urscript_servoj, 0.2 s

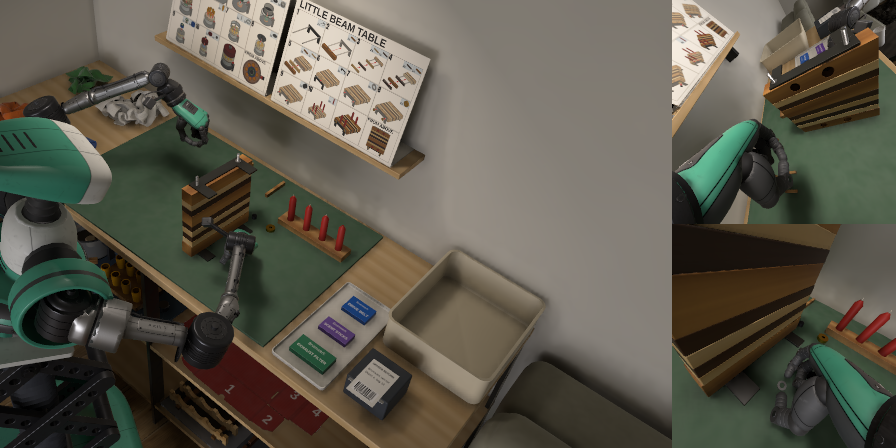R joints 82 26 -83 89 79 -47 23, 549 82 840, -24 26 -94, 73 69 0, 12, tips 17 28 106, 17 66 108, 6 44 74, -10 40 66, -22 39 59. L joints 65 75 -32 99 99 -80 -22, 537 352 1031, 0 0 -100, -74 67 0, 0, tips 17 -40 106, 19 -51 107, 7 -44 67, -10 -41 60, -22 -40 55. Torso joints 210. Base. Camera 45 -1182 2232, 41 62 -67, 89 -44 14
servoj([1.4279, 0.4590, -1.4485, 1.5474, 1.3790, -0.8134, 0.3948]) # right
rq_move(222) # right
set_thumb([0.017, 0.028, 0.106]) # right
set_index([0.017, 0.066, 0.108]) # right
set_middle([0.006, 0.044, 0.074]) # right
set_ring([-0.010, 0.040, 0.066]) # right
set_little([-0.022, 0.039, 0.059]) # right
servoj([1.1415, 1.3165, -0.5558, 1.7354, 1.7279, -1.3934, -0.3799]) # left
rq_move(255) # left
set_thumb([0.017, -0.040, 0.106]) # left
set_index([0.019, -0.051, 0.107]) # left
set_middle([0.007, -0.044, 0.067]) # left
set_ring([-0.010, -0.041, 0.060]) # left
set_little([-0.022, -0.040, 0.055]) # left
set_torso([0.210])
set_base([0.000, 0.000, 0.0000])

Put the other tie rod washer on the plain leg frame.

servoj([1.4205, 0.4393, -1.4507, 1.5168, 1.3787, -0.8055, 0.3814]) # right
set_little([-0.021, 0.039, 0.059]) # right
servoj([1.1430, 1.3148, -0.5561, 1.7354, 1.7266, -1.3948, -0.3787]) # left
set_thumb([0.017, -0.041, 0.105]) # left
set_index([0.019, -0.050, 0.106]) # left
set_little([-0.021, -0.040, 0.055]) # left
set_base([0.000, 0.000, 0.0002])
